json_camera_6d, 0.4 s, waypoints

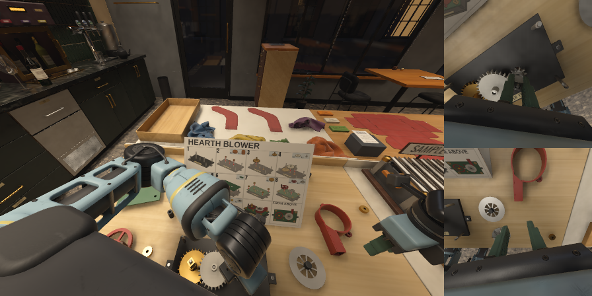R 352 220 327, 1 75 66, 99 -9 9, 36. L 38 316 388, 1 75 66, 63 51 -59, 15. Base. Camera 561, 0 -76 -65
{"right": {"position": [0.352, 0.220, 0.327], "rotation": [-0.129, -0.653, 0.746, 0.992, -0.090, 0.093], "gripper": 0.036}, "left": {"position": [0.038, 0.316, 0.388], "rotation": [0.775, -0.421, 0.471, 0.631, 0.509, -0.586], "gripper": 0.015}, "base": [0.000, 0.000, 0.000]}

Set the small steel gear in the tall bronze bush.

{"right": {"position": [0.352, 0.220, 0.327], "rotation": [-0.129, -0.653, 0.746, 0.992, -0.090, 0.093], "gripper": 0.036}, "left": {"position": [0.038, 0.316, 0.388], "rotation": [0.775, -0.422, 0.470, 0.632, 0.508, -0.586], "gripper": 0.038}, "base": [0.000, 0.000, 0.000]}
